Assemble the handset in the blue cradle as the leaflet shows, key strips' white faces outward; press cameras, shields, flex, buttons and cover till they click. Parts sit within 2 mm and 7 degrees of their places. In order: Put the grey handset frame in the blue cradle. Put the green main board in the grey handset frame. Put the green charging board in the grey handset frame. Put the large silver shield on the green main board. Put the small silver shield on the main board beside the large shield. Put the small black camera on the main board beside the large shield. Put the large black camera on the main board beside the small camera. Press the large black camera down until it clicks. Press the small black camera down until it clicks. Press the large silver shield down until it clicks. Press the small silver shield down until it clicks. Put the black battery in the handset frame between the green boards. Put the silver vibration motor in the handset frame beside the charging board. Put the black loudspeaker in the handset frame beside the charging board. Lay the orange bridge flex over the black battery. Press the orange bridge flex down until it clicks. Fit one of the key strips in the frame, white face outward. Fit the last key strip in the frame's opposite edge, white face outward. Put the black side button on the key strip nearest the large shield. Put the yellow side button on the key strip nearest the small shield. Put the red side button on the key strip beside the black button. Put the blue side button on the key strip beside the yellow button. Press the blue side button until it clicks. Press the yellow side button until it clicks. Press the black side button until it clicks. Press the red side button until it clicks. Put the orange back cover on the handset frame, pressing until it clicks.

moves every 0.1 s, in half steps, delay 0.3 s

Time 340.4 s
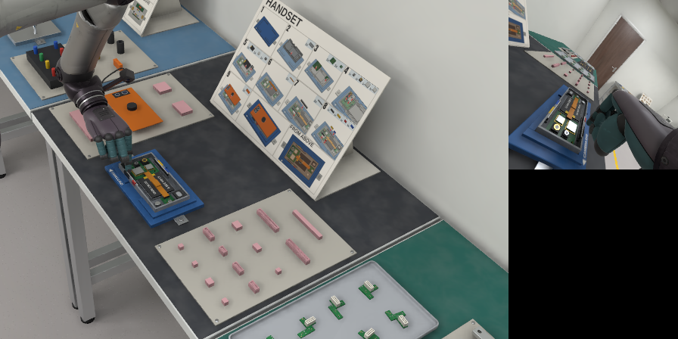C540 R451737524526589463551455427000t521544580i518546624m506544574r490540566l478539560e450630523

R499524496
R500524498
R500522498
R500522498
R499526496
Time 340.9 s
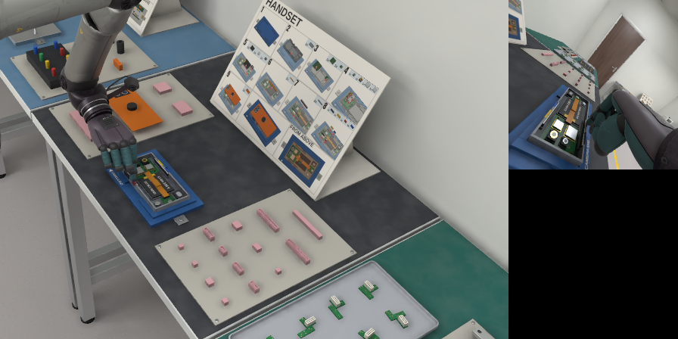C540 R452740521526589463551455427000t521544580i518548624m506544574r490540566l478539560e451632523

Ri500498499
R501522494i500497499
R501510494
R501498494
R501488494i500496499
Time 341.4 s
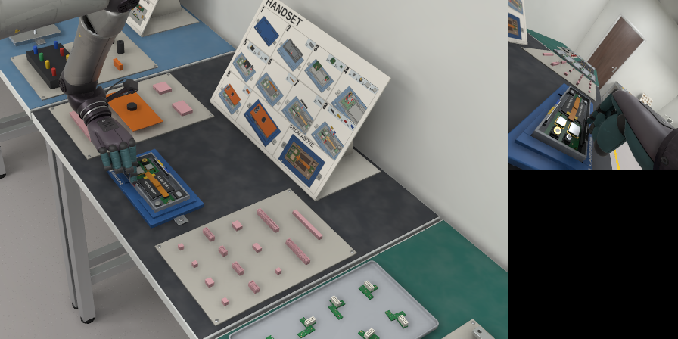C540 R452741522527589462551454427000t521544580i517551625m506544574r490540566l478539560e450634524

R499480494i500496499
R499476496i500497499
R497474496i500499500
R497468492i500501500
R496460488i500502501
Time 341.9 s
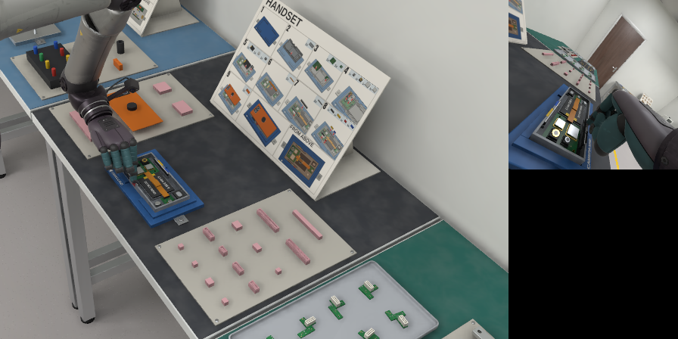C540 R453740521526589463551455427000t521544580i517547624m506544574r490540566l478539560e451632523

R495454485i500502501
R495456485
R496468488
hold
hold
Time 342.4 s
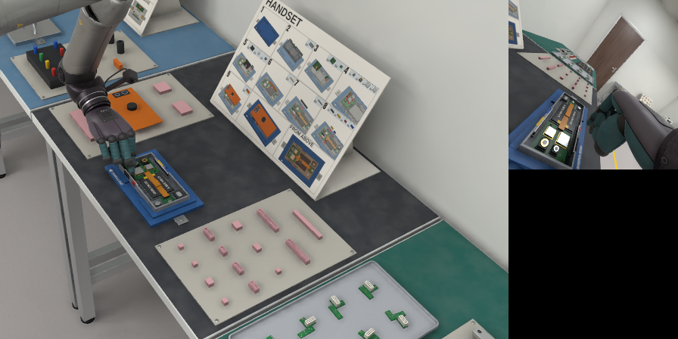C540 R452732520526589463551455427000t521544580i518547624m506544574r490540566l478539560e452625521

hold
hold
Rt500500502i499503501m500500501
Rt499498518i499517504m499501512
Rt497481538i501535504m498514535
Rt496458540i503542501m499537546l501500500
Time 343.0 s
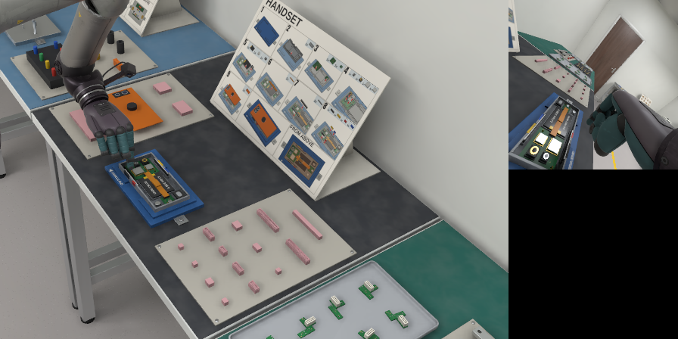C540 R452729519526589463551455427000t521544581i517548625m506544574r490540566l478539560e453623521

Rt496449522i505535497m501557535
Rt498464505i506524496m502547515
Rt499483498i504515496m502527501
Rt499493498
hold
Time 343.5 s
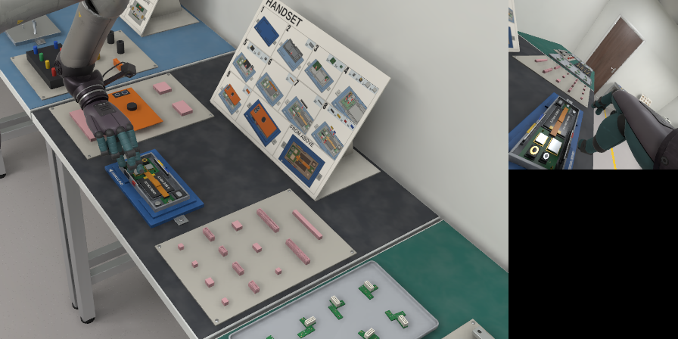C540 R452729519526589463551455427087t516495624i521596627m506597626r490540566l478539560e453623521

Rm500501500
R500498500502498500500t500514501i500493500m500491500
R498496511502492502500t500518502i500490500m500487501
R496492525505482503500t500516501i500490500m500487500e495490505
R493486542507470505500t500514500i501490499m500488500
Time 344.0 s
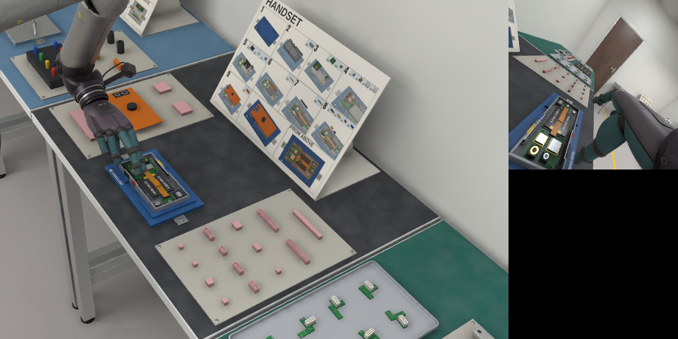C540 R452729519526589463551455427096t515492623i523601626m507604625r490540566l479539560e453623521

R491484554509462507500t500512500i501489500m500488500
R491484564510456509500t500513500i500489500m500488500
R489486569510454511500t500509500i500488500m500488500
R491490568508452511500t500502500i500493500m500493500
R491492568508452513500t500502500i500495500m500495500
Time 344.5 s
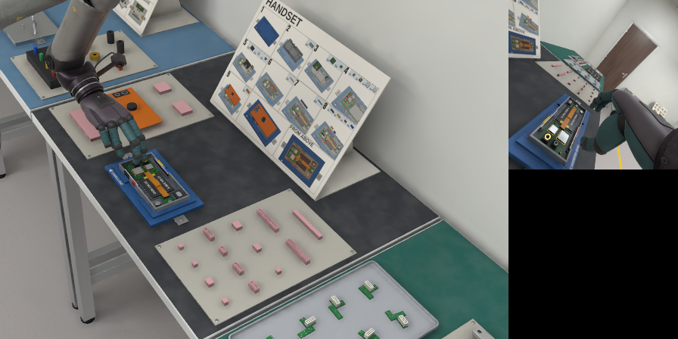C540 R451727528529592473566460437051t515516624i524582626m507582625r490540566l479539560e450619523

R491496566508452513500t500499500i500499500m500499500r500501499
R491498568508454513500i500498500m500499500r500501500
R491500568506454513500t500501500m500499500r500500499
R491500568506454513500t500501500r499500500
R493502568504452513500t500502500i500499500m500499500l500501499
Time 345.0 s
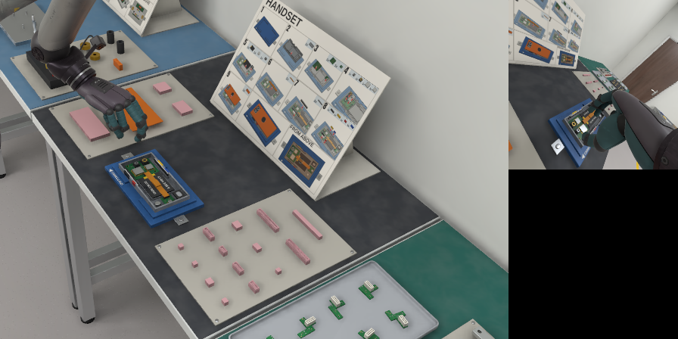C540 R449726543528595487587470460040t515519624i524574625m507574625r490540566l479539560e446613525

R493504568504452513500t500501500m500499500l500501500e503486493
R493504568502452514500
R493506568502454514500
R493506570502454514500
R493508570500452514500
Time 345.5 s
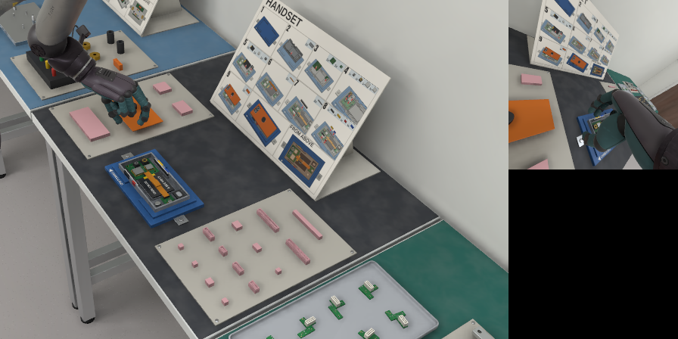C540 R447727558521598498597479490037t515521624i524572625m507573625r490540566l478539560e445610525

R493510570500452514500
R493514570498452514500
R493518570498454514500
R493520570496454513500
R493522568496454513500
